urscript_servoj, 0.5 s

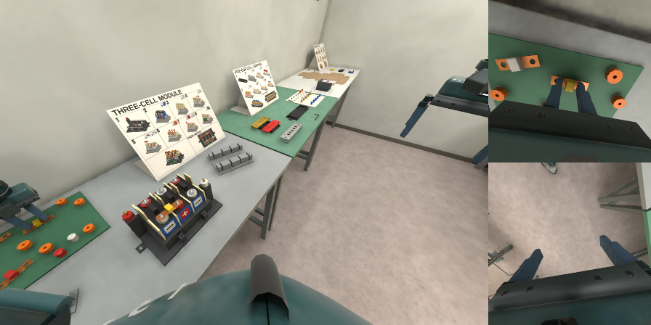R joints 121 63 -101 89 -77 107 -108, 451 -387 297, -1 -1 -100, 71 70 -1, 110. L joints 96 91 -118 65 -81 71 32, 309 686 25, 0 0 -100, 86 -51 0, 27. Torso joints 412. Base. Camera 113 9 498, 75 8 -66, 10 -99 0
servoj([2.1045, 1.1007, -1.7594, 1.5534, -1.3362, 1.8714, -1.8826]) # right
rq_move(0) # right
servoj([1.6807, 1.5868, -2.0509, 1.1398, -1.4092, 1.2320, 0.5615]) # left
rq_move(193) # left
set_torso([0.412])
set_base([0.000, 0.000, 0.0000])

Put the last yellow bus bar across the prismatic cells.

servoj([1.6804, 1.5888, -2.0490, 1.1469, -1.4122, 1.2322, 0.5674]) # left
rq_move(255) # left
